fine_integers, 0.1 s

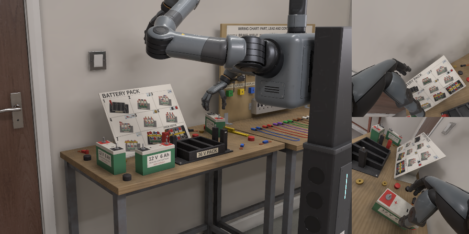R 621 -241 141, -1 0 -100, 47 88 0, 73, tips 17 2 123, 28 92 124, 6 92 125, -17 93 121. L 587 151 482, 0 0 -100, -100 0 0, 96, tips 17 13 122, 29 -106 123, 6 -107 125, -18 -107 121. Base. Camera -695 1298 538, 71 -67 -22, -69 -72 0
62118,-24053,14069,-7594,-30419,-24,7323,1702,218,12347,2768,9172,12445,560,9210,12459,-1668,9253,12110,58671,15060,48160,22217,-22204,-12,9600,1694,1267,12195,2906,-10598,12349,560,-10690,12459,-1799,-10701,12099,0,0,0

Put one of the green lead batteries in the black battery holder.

62126,-23992,14021,-7605,-30429,-23,7210,1705,401,12346,2749,8984,12443,560,9069,12460,-1690,9092,12111,58712,15106,48139,22213,-22199,-12,9600,1694,1267,12195,2906,-10598,12349,560,-10690,12459,-1799,-10701,12099,-6,0,-5
